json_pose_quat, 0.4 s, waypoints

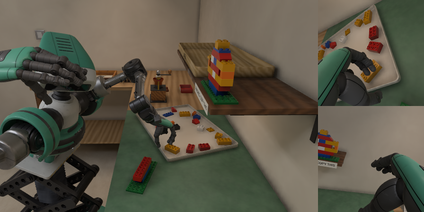R 404 -441 464, 58 42 -70, 80 -12 59, 96, tips 15 -12 123, 21 106 124, 4 106 125, -13 107 122, -28 104 102. L 540 17 77, 0 0 -100, -74 -68 0, 39, tips 15 -20 124, 23 -74 125, 6 -74 125, -10 -40 65, -22 -40 58. Base. Camera 684 -865 621, -17 91 -39, 98 19 1
{"right": {"position": [0.404, -0.441, 0.464], "rotation": [0.066, 0.646, 0.659, 0.380], "gripper": 0.096, "thumb": [0.015, -0.012, 0.123], "index": [0.021, 0.106, 0.124], "middle": [0.004, 0.106, 0.125], "ring": [-0.013, 0.107, 0.122], "little": [-0.028, 0.104, 0.102]}, "left": {"position": [0.540, 0.017, 0.077], "rotation": [0.001, -0.915, 0.403, -0.001], "gripper": 0.039, "thumb": [0.015, -0.020, 0.124], "index": [0.023, -0.074, 0.125], "middle": [0.006, -0.074, 0.125], "ring": [-0.010, -0.040, 0.065], "little": [-0.022, -0.040, 0.058]}, "base": [0.000, 0.000, 0.000]}

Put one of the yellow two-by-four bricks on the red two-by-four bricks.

{"left": {"position": [0.564, 0.077, 0.058], "rotation": [0.001, -0.968, 0.250, 0.002], "thumb": [0.015, -0.019, 0.124], "ring": [-0.010, -0.040, 0.066], "little": [-0.021, -0.040, 0.060]}}
